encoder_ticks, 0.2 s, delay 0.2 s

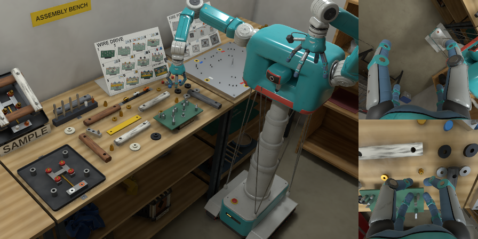R joints 63 101 -81 120 -87 67 80, 337 -462 126, 0 -1 -100, -68 74 0, 33, tips 0 -23 123, 23 0 123, 0 23 123, -23 0 123. L joints 139 54 -102 59 -47 115 -54, 432 237 576, 1 0 -100, 0 -100 0, 126, tips 0 73 123, 73 0 123, 0 -73 123, -73 0 123. Torso joints 518. Base. Camera 1635 687 1240, -60 -51 -62, -68 73 6
2769,3194,1132,3412,1060,2809,2962,33,0,-23,123,23,0,123,0,23,123,-23,0,123,3635,2657,890,2722,1519,3361,1433,126,0,73,123,73,0,123,0,-73,123,-73,0,123,518,0,0,2048

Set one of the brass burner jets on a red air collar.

2747,3182,1122,3410,1037,2783,2994,33,0,-23,123,23,0,123,0,23,123,-23,0,123,3635,2656,890,2722,1519,3361,1434,126,0,73,123,73,0,123,0,-73,123,-73,0,123,518,0,0,2048
